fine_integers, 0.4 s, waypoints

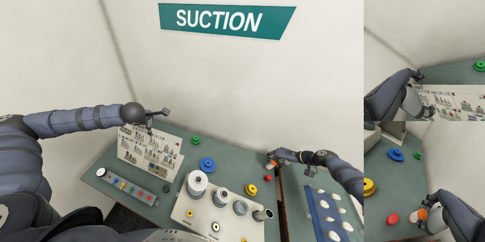R 528 -449 864, 0 0 -100, 62 79 0, 23, tips 15 26 124, 24 63 125, 6 64 125, -10 40 59, -21 40 54. L 480 240 1082, 0 0 -100, -94 -34 0, 64, tips 15 -7 125, 24 -86 125, 6 -86 125, -10 -41 66, -21 -39 60. Base. Camera 129 15 1541, 67 13 -73, 19 -98 0
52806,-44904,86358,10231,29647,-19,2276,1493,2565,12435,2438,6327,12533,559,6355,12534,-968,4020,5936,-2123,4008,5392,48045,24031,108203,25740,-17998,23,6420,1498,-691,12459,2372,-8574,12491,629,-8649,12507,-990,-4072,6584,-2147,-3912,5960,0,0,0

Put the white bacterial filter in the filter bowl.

47711,-40751,91042,6213,30745,37,827,1621,4223,12023,2290,5470,12259,589,5646,12249,-1017,4156,5663,-2118,4100,5229,48030,24060,108207,25740,-17999,28,6376,1505,-690,12417,2371,-8591,12491,627,-8666,12510,-993,-4066,6552,-2090,-3909,5915,-1,0,-1
